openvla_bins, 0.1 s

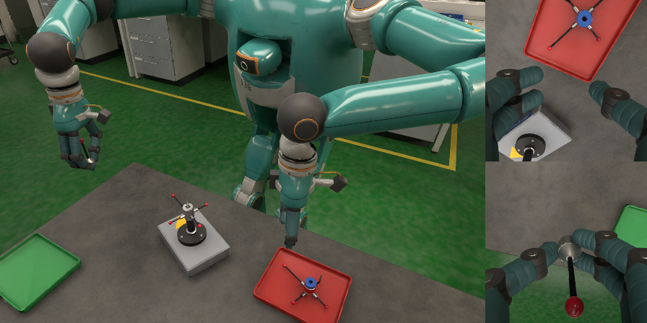R -338 -3 698, 1 81 59, -19 58 -79, 10, tips 0 -14 145, 12 13 146, -12 13 146. L 88 127 591, 1 81 59, -13 59 -80, 40, tips 0 29 145, 12 -28 147, -12 -28 146. Base. Camera 613, -1 -81 -59

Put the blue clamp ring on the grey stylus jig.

128 128 128 128 128 128 0 128 128 128 128 128 128 128 128 128 142 139 127 128 128 128 80 128 128 128 128 128 128 128 128 128 128 128 128
